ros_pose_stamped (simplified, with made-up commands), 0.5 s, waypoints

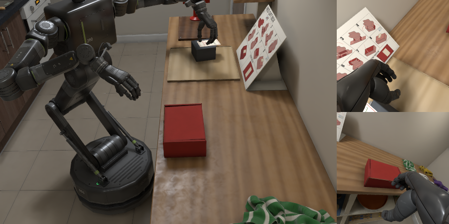R 472 -209 1023, 22 17 -96, 96 12 24, 70, tips 15 4 124, 21 89 125, 4 89 125, -12 90 122, -28 92 108. L 463 354 1026, -11 -22 -97, -99 -9 14, 27, tips 15 -26 125, 21 -68 125, 4 -68 126, -12 -68 122, -27 -71 109. Base. Camera 1317 -1007 1746, -52 63 -58, 80 60 -5
right_pose: {position: {x: 0.4721, y: -0.2092, z: 1.0230}, orientation: {x: 0.650, y: 0.747, z: 0.137, w: 0.030}}
right_gripper: {position: 0.0701}
right_thumb: {thumb_x: 0.0152, thumb_y: 0.0039, thumb_z: 0.1245}
right_index: {index_x: 0.0207, index_y: 0.0887, index_z: 0.1253}
right_middle: {middle_x: 0.0036, middle_y: 0.0894, middle_z: 0.1251}
right_ring: {ring_x: -0.0125, ring_y: 0.0900, ring_z: 0.1217}
right_little: {little_x: -0.0278, little_y: 0.0918, little_z: 0.1083}
left_pose: {position: {x: 0.4633, y: 0.3544, z: 1.0260}, orientation: {x: 0.738, y: -0.663, z: 0.032, w: 0.121}}
left_gripper: {position: 0.0274}
left_thumb: {thumb_x: 0.0149, thumb_y: -0.0259, thumb_z: 0.1246}
left_index: {index_x: 0.0212, index_y: -0.0683, index_z: 0.1251}
left_middle: {middle_x: 0.0041, middle_y: -0.0683, middle_z: 0.1255}
left_ring: {ring_x: -0.0121, ring_y: -0.0683, ring_z: 0.1216}
left_little: {little_x: -0.0272, little_y: -0.0711, little_z: 0.1091}
base: {forward: 0.0000, left: 0.0000, turn_left: 0.000}

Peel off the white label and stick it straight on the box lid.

right_pose: {position: {x: 0.4723, y: -0.2089, z: 1.0230}, orientation: {x: 0.650, y: 0.747, z: 0.137, w: 0.030}}
right_gripper: {position: 0.0703}
right_thumb: {thumb_x: 0.0153, thumb_y: 0.0041, thumb_z: 0.1245}
right_index: {index_x: 0.0207, index_y: 0.0880, index_z: 0.1253}
right_middle: {middle_x: 0.0037, middle_y: 0.0892, middle_z: 0.1259}
right_ring: {ring_x: -0.0125, ring_y: 0.0902, ring_z: 0.1217}
right_little: {little_x: -0.0278, little_y: 0.0919, little_z: 0.1083}
left_pose: {position: {x: 0.4469, y: 0.4692, z: 1.0282}, orientation: {x: 0.830, y: -0.479, z: -0.074, w: 0.274}}
left_gripper: {position: 0.0278}
left_thumb: {thumb_x: 0.0148, thumb_y: -0.0259, thumb_z: 0.1247}
left_index: {index_x: 0.0207, index_y: -0.0685, index_z: 0.1252}
left_little: {little_x: -0.0272, little_y: -0.0710, little_z: 0.1091}
base: {forward: 0.0000, left: 0.0001, turn_left: 0.000}
